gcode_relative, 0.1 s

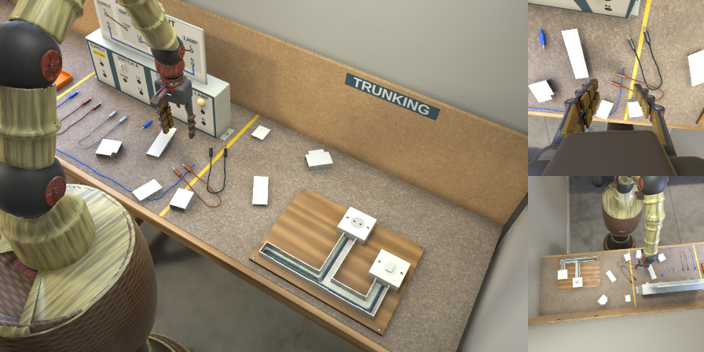R 536 151 165, 0 -1 -100, 25 -97 1, 67. Base. Camera -166 -656 1176, 53 37 -76, 60 -80 3

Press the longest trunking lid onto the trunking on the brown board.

G91 G1 X5.9 Y23.4 Z-13.4 A-0.1 B-0.1 C0.9 S67.0
